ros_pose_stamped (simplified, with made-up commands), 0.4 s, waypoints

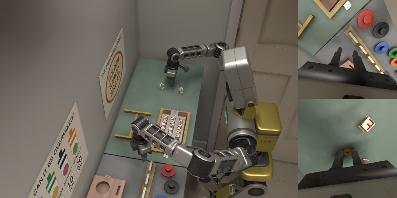R 381 -399 13, 0 0 -100, 14 99 0, 25. L 485 212 124, 0 0 -100, -50 87 0, 35. Base. Camera 345 1084 1382, 8 -70 -71, -99 -10 -2
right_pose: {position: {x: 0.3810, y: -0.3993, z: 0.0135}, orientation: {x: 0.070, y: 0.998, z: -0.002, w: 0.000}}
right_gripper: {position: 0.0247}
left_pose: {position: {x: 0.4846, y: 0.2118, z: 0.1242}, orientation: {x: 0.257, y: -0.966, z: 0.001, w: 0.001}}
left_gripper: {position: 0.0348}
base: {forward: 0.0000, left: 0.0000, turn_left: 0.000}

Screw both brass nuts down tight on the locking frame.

right_pose: {position: {x: 0.3803, y: -0.3889, z: 0.0471}, orientation: {x: 0.070, y: 0.998, z: -0.002, w: 0.001}}
right_gripper: {position: 0.0000}
left_pose: {position: {x: 0.4844, y: 0.2113, z: 0.1247}, orientation: {x: 0.257, y: -0.966, z: 0.001, w: 0.001}}
base: {forward: 0.0000, left: 0.0000, turn_left: -0.001}
